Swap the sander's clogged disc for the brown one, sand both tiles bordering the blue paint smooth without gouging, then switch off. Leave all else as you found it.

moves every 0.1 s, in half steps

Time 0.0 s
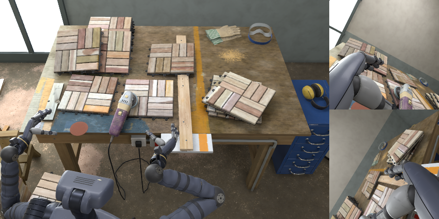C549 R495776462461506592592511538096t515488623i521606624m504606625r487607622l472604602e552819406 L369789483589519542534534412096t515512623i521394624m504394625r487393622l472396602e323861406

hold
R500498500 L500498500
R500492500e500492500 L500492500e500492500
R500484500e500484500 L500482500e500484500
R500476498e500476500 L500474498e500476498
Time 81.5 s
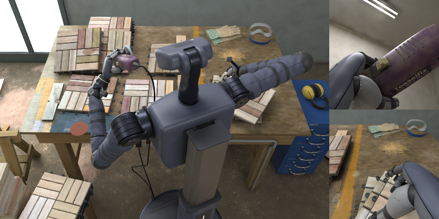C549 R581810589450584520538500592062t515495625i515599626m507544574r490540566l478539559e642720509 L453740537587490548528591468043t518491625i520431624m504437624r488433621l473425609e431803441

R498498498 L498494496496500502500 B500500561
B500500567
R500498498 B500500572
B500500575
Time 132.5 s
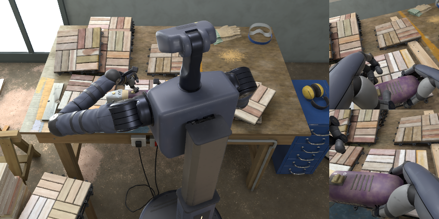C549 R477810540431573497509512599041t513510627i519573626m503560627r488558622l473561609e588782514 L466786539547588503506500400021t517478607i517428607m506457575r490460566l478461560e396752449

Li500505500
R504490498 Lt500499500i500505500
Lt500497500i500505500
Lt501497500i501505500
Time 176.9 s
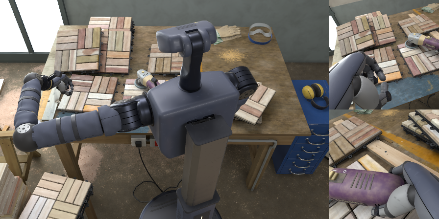C549 R492829565460575552585510551039t514511627i520572625m503557625r488558622l472560609e562793492 L393766508547588501503500400000t518463606i519444608m506456574r490460566l479461560e387717406

R429490524504486502500
R429490524504486500500e448478546
R427492526504486500500e455470561
R439492525506488503500e463468560
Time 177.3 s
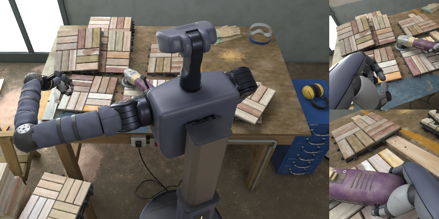C549 R476829570455575548580509560039t514511627i520572625m503557625r488558622l472560609e552788501 L393766508547588501503500400000t518463606i519444608m506456574r490460566l479461560e387717406

R491492509504498502500e496488532
R545492491504506502500
R576496485504512504500
R579494483504514504500
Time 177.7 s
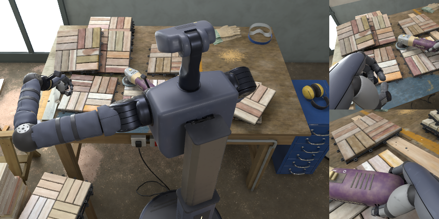C549 R481829571456575549581510558039t514511627i521572625m503557625r488558622l472560609e557788504 L393766509547588501503500400000t518463606i519444608m506456574r490460566l479461560e387717406

R572492486504514502500
R566492488504514502500
R566494488504514502500e544508489
R568494486506514503500t506524499i499481495m502490496e543506491
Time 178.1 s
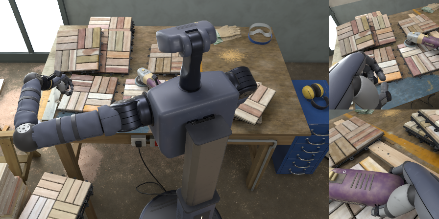C549 R496829568461575553586510549039t514511627i521572625m503557625r488558622l472560609e567791500 L393766509547588501503500400000t518463606i519444608m506456574r490460566l479461560e387717406

R570494486506514503500
R572494488504514502500
R570494490504514500500e533508474
R568494490506516501500
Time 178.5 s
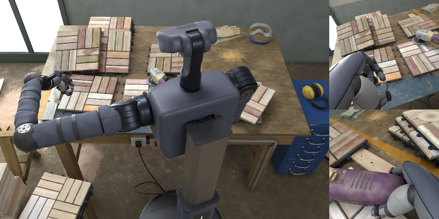C549 R512829566466575556590511541039t514511627i519572625m503558626r488558622l472560609e578792496 L393766509547588501503500400000t518463606i519444608m506456574r490460566l479461560e387717406

R568494490506516503500
R568494490504516502500
R567492492504514500500
R561490491506514501500e522504470
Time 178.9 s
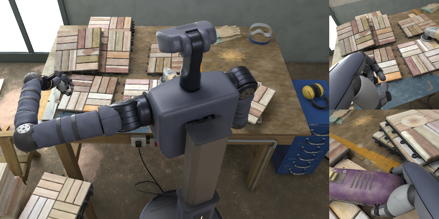C549 R526828564471575559594511532039t514511627i519572625m503558626r488558622l472560609e587792491 L393766509547588501503500400000t518463606i519444608m506456574r490460566l479461560e387717406

R539474493512510503500e511504471
R513456493517504506500e506500485
R498460498
hold
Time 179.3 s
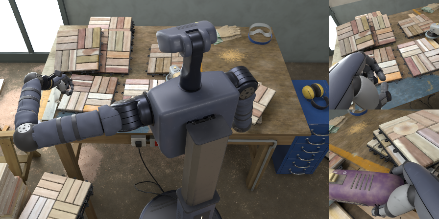C549 R531823564473573563595511529040t513511627i519573625m503559626r488558622l473560609e589793487 L393766509547588501503500400000t518463606i519444608m506456574r490460566l479461560e387717406

hold
hold
hold
hold
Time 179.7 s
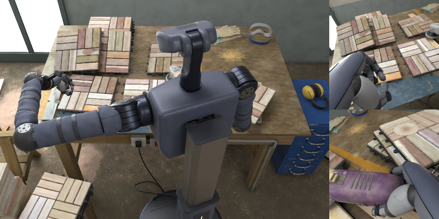C549 R531823564473573563595511529040t513511627i519573625m503559626r488558622l473560609e589793487 L393766509547588501503500400000t518463606i519444608m506456574r490460566l479461560e387717406

hold
hold
hold
hold
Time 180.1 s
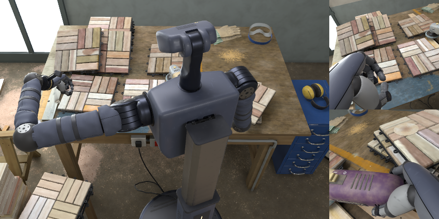C549 R531823564473573563595511529040t513511627i519573625m503559626r488558622l473560609e589793487 L393766509547588501503500400000t518463606i519444608m506456574r490460566l479461560e387717406

hold
hold
hold
hold
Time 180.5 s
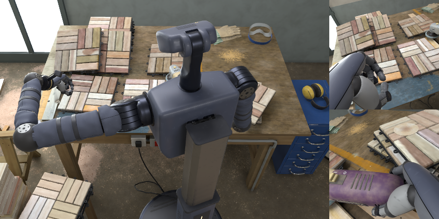C549 R531823564473573563595511529040t513511627i519573625m503559626r488558622l473560609e589793487 L393766509547588501503500400000t518463606i519444608m506456574r490460566l479461560e387717406

hold
hold
hold
hold
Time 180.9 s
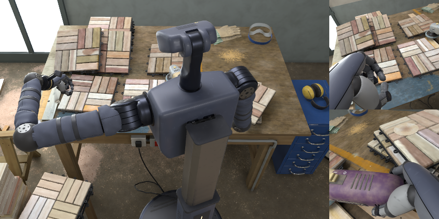C549 R531823564473573563595511529040t513511627i519573625m503559626r488558622l473560609e589793487 L393766509547588501503500400000t518463606i519444608m506456574r490460566l479461560e387717406

hold
hold
hold
hold
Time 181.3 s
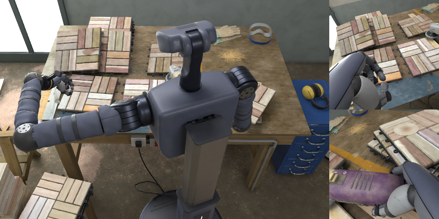C549 R531823564473573563595511529040t513511627i519573625m503559626r488558622l473560609e589793487 L393766509547588501503500400000t518463606i519444608m506456574r490460566l479461560e387717406

hold
hold
hold
hold
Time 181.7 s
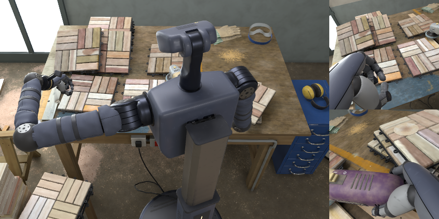C549 R531823564473573563595511529040t513511627i519573625m503559626r488558622l473560609e589793487 L393766509547588501503500400000t518463606i519444608m506456574r490460566l479461560e387717406

hold
hold
hold
hold
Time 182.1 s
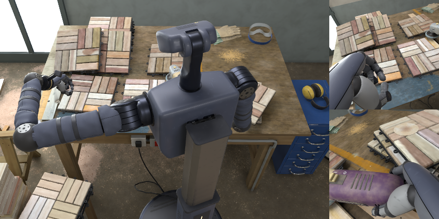C549 R531823564473573563595511529040t513511627i519573625m503559626r488558622l473560609e589793487 L393766509547588501503500400000t518463606i519444608m506456574r490460566l479461560e387717406

hold
hold
hold
hold
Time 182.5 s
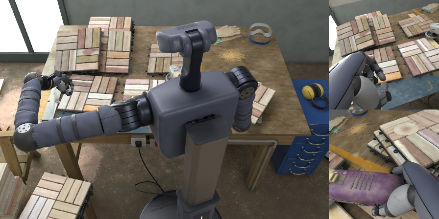C549 R531823564473573563595511529040t513511627i519573625m503559626r488558622l473560609e589793487 L393766509547588501503500400000t518463606i519444608m506456574r490460566l479461560e387717406

hold
hold
hold
hold
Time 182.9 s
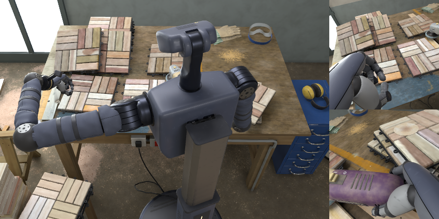C549 R531823564473573563595511529040t513511627i519573625m503559626r488558622l473560609e589793487 L393766509547588501503500400000t518463606i519444608m506456574r490460566l479461560e387717406

hold
hold
R500510498506500503500
R496528500502498502500
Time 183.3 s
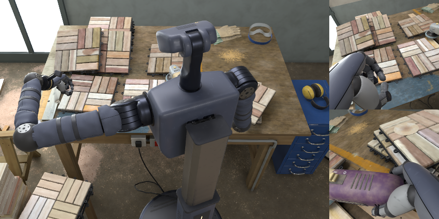C549 R531825564473573562595511528040t513511627i519573625m503559626r488558622l473560609e589793487 L393766509547588501503500400000t518463606i519444608m506456574r490460566l479461560e387717406

R473522503502494500500
R449500506504490500500t503523498i502480495m502487494
R435496506504488500500
R435496508506488501500e455500525
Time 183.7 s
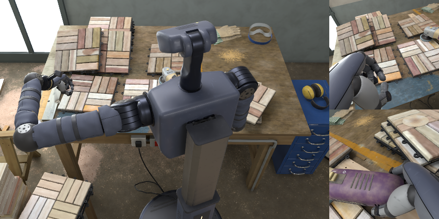C549 R521828565469575559593511535039t514511627i520572625m504558626r488558622l473560609e582794489 L393766508547588501503500400000t518463606i519444608m506456574r490460566l479461560e387717406

R437494509506488501500
R437494509504486500500
R434494510504486500500
R434494510504488500500
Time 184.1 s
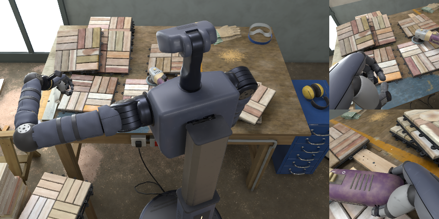C549 R507829568464575556589510544039t514511627i521572625m504558626r488558622l473561609e572793494 L393766509547588501503500400000t518463606i519444608m506456574r490460566l479461560e387717406

R434492510504488500500
R434494510504486502500e455488527
R434494512504486502500e455488527
R436494513506486501500e451488524
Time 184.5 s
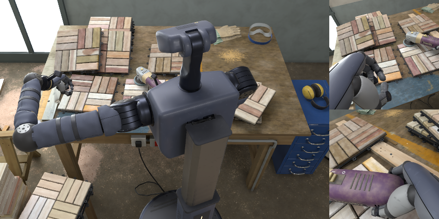C549 R492829571459575552585510552039t514511627i521571625m504558626r488558622l473561609e562791498 L393766508547588501503500400000t518463606i519444608m506456574r490460566l479461560e387717406

R434494512506486501500t504524499i499482495m500489495e449488520
R432492512504486502500e449484524
R432492512504486502500e451476537
R442492511504488502500e461472544
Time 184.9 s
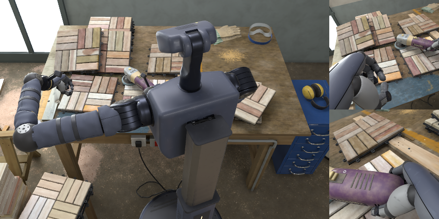C549 R476829574454574548579510560039t514511627i519572625m503558626r488558622l472560609e552787504 L393766508547588501503500400000t518463606i519444608m506456574r490460566l479461560e387717406

R492492499504498502500e497492524
R548494483504508502500
R576496473502512502500
R576494471502514502500
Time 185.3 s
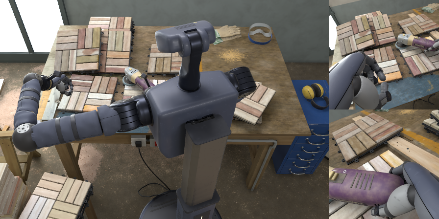C549 R481829572455575549581510558039t514511627i519572625m503558626r488558622l472560609e557788505 L393766509547588501503500400000t518463606i519444608m506456574r490460566l479461560e387717406

R571494474504514502500
R569494476504514502500
R567494478504514500500
R567494478504514500500e542506487
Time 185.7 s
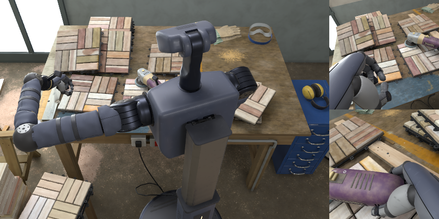C549 R496828567460575553586511550039t514511627i519572625m503558626r488558622l472560609e568791500 L393766509547588501503500400000t518463606i519444608m506456574r490460566l479461560e387717406

R571494476506516503500
R571496476506516503500
R569496478504514500500
R567494480504514500500e531510461
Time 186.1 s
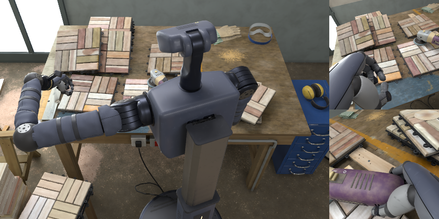C549 R512828562465575557590511541039t514511627i519572625m503558626r488558622l472560609e579792495 L393765508547588501503500400000t518463606i519444608m506456574r490460566l479461560e387717406

R567494480504514500500e526512451
R567494480504514500500e526508453
R567494480506514501500e522506448
R558494483506514501500e518504454
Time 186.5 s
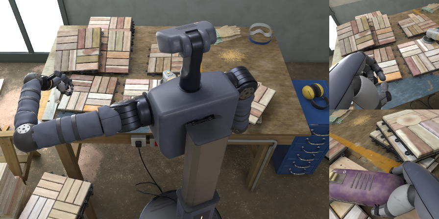C549 R526828558471575560594511532039t514511627i519572625m503558626r488558622l472560609e586794484 L393766508547588501503500400000t518463606i519444608m506456574r490460566l479461560e387717406

R511494489504504500500e494502481
R460494497504494500500
R432494500506488501500
R431496502506488499500e456500531
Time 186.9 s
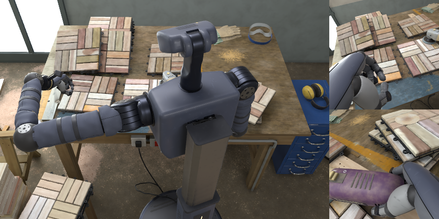C549 R522829557469575559593511535039t514512627i519572625m503558626r488558622l472560609e583795482 L393766509547588501503500400000t518463606i519444608m506456574r490460566l479461560e387717406

R433492504506486501500e458498535
R437492505506488501500e455498525
R435494502504488502500
R433492502504486502500
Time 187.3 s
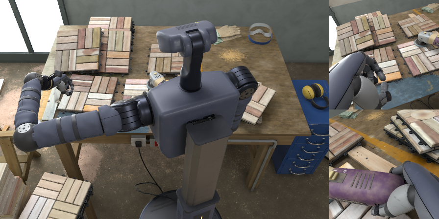C549 R507829558464575556589511544039t514512627i519572625m503558626r488558622l472560609e574794488 L393765509547588501503500400000t518463606i519444608m506456574r490460566l479461560e387717406

R431492504506488501500
R433492506506488501500
R435494506504488502500
R433494504504488502500e451490522
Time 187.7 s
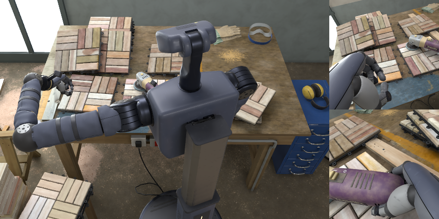C549 R491829559459575552584510553039t514512627i519572625m503558626r488558622l472560609e564794491 L393766508547588501503500400000t518463606i519444608m506456574r490460566l479461560e387717406

R433492504506488503500e449488524
R433492506506488503500e449488524
R433494506504488502500e454482535
R441492505504488502500e463480542
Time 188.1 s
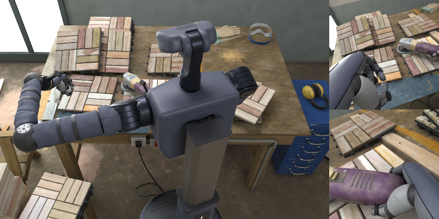C549 R476829561454575548579510560039t514512627i519572625m503558626r488558622l472560609e554790497 L393766508547588501503500400000t518463606i519444608m506456574r490460566l479461560e387717406

R491492493504496502500e497494524
R547494479504508502500
R575494475504514504500
R578494473504514504500
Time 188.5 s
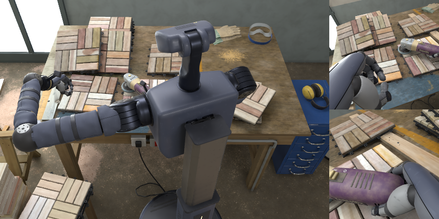C549 R481828558456575549581510558039t514512627i519572625m503558626r488558622l472560609e558791498 L393766509547588501503500400000t518463606i519444608m506456574r490460566l479461560e387717406

R572494472506514503500
R570494474506514503500
R567494476504514502500
R569494476504514502500
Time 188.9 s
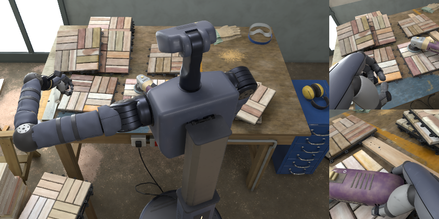C549 R496828553460575553586510550039t514512627i519572625m503558626r488558622l472560609e570794492 L393766509547588501503500400000t518463606i519444608m506456574r490460566l479461560e387717406

R571494476506516503500t503522499i501481495m502489496
R571494476506516503500
R569494478506516503500
R567494478506514503500e535502462
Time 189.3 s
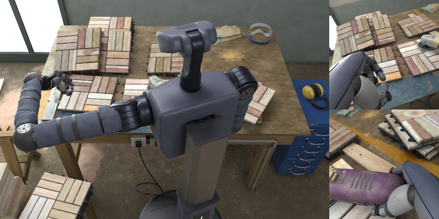C549 R511828548465575556590511541039t514511627i520572625m504559626r488558622l472560609e580794486 L393766509547588501503500400000t518463606i519444608m506456574r490460566l479461560e387717406

R565494477506514501500e529504443
R567492478506514501500e522504430
R567494478506514503500e522500434
R563490481506514503500e519496442
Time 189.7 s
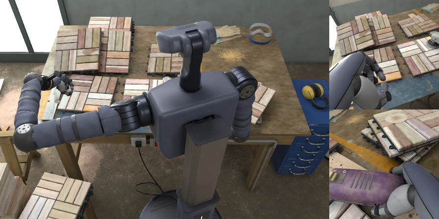C549 R526828544471575559594511532039t514511627i520572625m504559626r488558622l473560609e587795472 L393766508547588501503500400000t518463606i519444608m506456574r490460566l479461560e387717406

R538472488514508504500e508494451
R513458493517504506500e503496470
R498464496515500508500t505522499e501496490
R498478498513500506500
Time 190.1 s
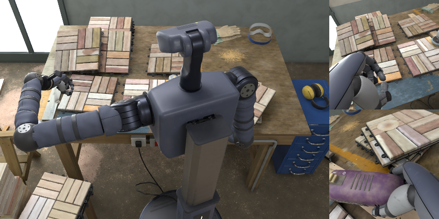C549 R531823543472572563595511529040t513511627i520573625m504559627r488558622l473560609e589794466 L393766509547588501503500400000t518463606i519444608m506456574r490460566l479461560e387717406

hold
hold
R502492498510500503500t507523499
hold
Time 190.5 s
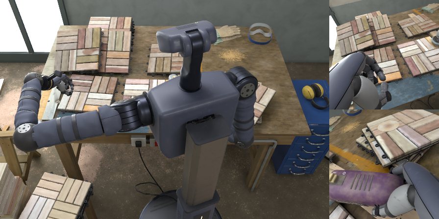C549 R531823543472572564595511529040t513511627i519573625m504559627r488558622l473560609e589794466 L393766509547588501503500400000t518463606i519444608m506456574r490460566l479461560e387717406

hold
hold
R500490496
hold
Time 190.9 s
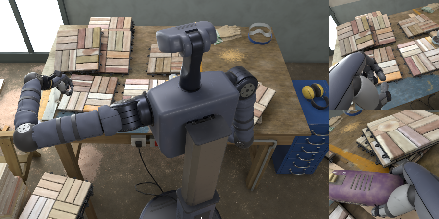C549 R531823543472572564595511529040t513511627i519573625m504559627r488558622l473560609e589794466 L393766509547588501503500400000t518463606i519444608m506456574r490460566l479461560e387717406

hold
hold
hold
Rt508523498m501487494
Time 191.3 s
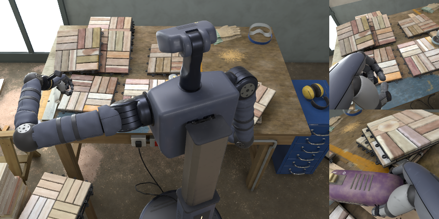C549 R531823543472572564595511529040t513511627i520573625m504559627r488558622l473560609e589794466 L393766509547588501503500400000t518463606i519444608m506456574r490460566l479461560e387717406

hold
hold
hold
hold
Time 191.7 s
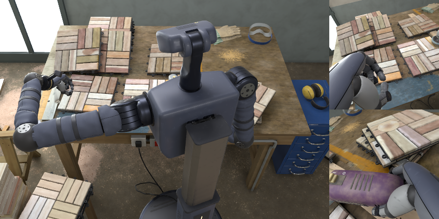C549 R531823543472572564595511529039t513512627i520572625m504559626r488558622l473560609e589794466 L393766509547588501503500400000t518463606i519444608m506456574r490460566l479461560e387717406

hold
hold
Rt509523499
hold
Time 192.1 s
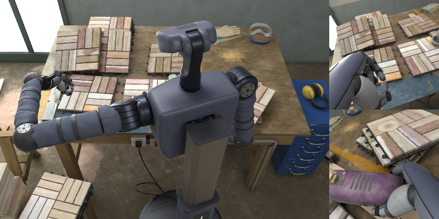C549 R531823543472572564595511529039t513512627i520572625m504559626r488558622l473560609e589794466 L393766509547588501503500400000t518463606i519444608m506456574r490460566l479461560e387717406

hold
hold
hold
hold
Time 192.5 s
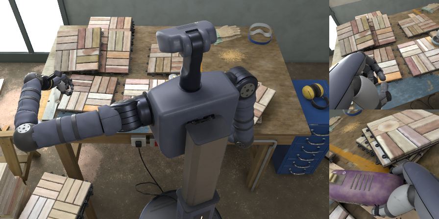C549 R531823543472572564595511529039t514511627i520572625m504559626r488558622l473561609e589794466 L393766509547588501503500400000t518463606i519444608m506456574r490460566l479461560e387717406

hold
hold
hold
Rt510523499m500488495
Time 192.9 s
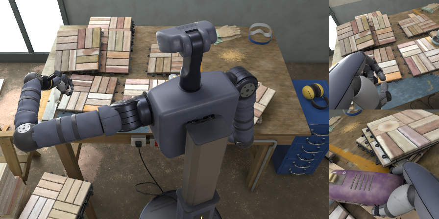C549 R531823543472572564595511529039t514511627i520572625m504559626r488558622l473561609e589794466 L393766509547588501503500400000t518463606i519444608m506456574r490460566l479461560e387717406

hold
hold
hold
hold
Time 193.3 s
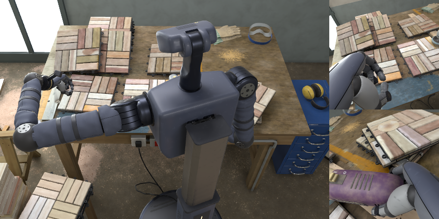C549 R531823543472572564595511529040t514512627i519573625m503559626r488558622l473560609e589794466 L393766509547588501503500400000t518463606i519444608m506456574r490460566l479461560e387717406

hold
hold
hold
hold
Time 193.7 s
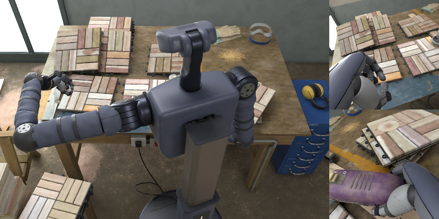C549 R531823543472572564595511529040t514512627i519573625m503559626r488558622l473560609e589794466 L393766509547588501503500400000t518463606i519444608m506456574r490460566l479461560e387717406

hold
hold
hold
hold
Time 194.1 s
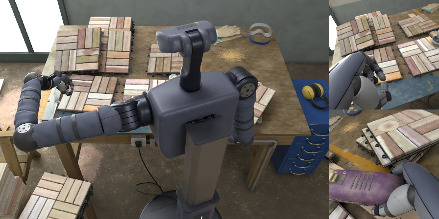C549 R531823543472572564595511529040t514512627i519573625m503559626r488558622l473560609e589794466 L393766509547588501503500400000t518463606i519444608m506456574r490460566l479461560e387717406

hold
R500512498504500502500
R496528502500500502500
R474522501500496500500
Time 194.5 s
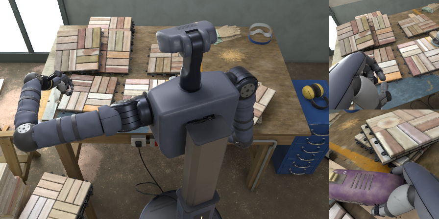C549 R530827543473574561595511529039t514512627i519573625m503559626r488558622l473560609e587795466 L393766509547588501503500400000t518463606i519444608m506456574r490460566l479461560e387717406

R449500504502490500500t502523498m502487494
R435496502504486500500
R435496502506488501500e457506525
R435496504504488500500e457504527
